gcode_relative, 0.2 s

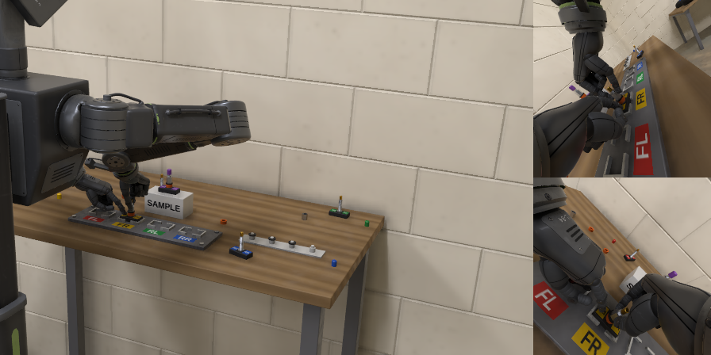R 402 -55 914, 0 1 -100, 100 10 0, 2, tips 7 29 104, 14 48 106, 6 38 53, -9 35 47, -18 35 43. L 390 16 877, 9 -20 -97, -42 88 -22, 0, tips 27 -65 79, 24 -93 102, 5 -34 54, -9 -32 49, -19 -31 46. Base. Camera -1048 -973 1567, 89 33 -31, 37 -93 5

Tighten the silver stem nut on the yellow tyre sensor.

T1 G91 G1 X0.8 Y0.2 Z0.1 A0.0 B0.0 C-1.2 S0.0
T1 M100 (thumb) -1.9 -5.8 3.4
T1 M100 (index) -1.4 5.2 3.9
T1 M100 (ring) -0.1 1.1 -1.1
T2 G91 G1 X0.1 Y0.4 Z0.0
